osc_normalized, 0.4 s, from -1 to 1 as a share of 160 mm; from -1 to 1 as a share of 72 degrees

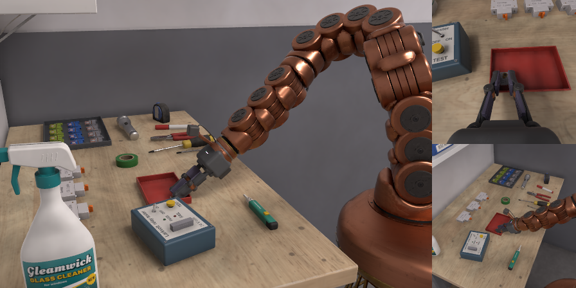R 548 204 22, 55 56 -62, 71 -71 0, 16. Camera 118 972 472, 38 -86 -35, -91 -41 1

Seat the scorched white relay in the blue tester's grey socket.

[0.004, -0.001, 0.033, -0.001, -0.004, 0.003, 0.80]
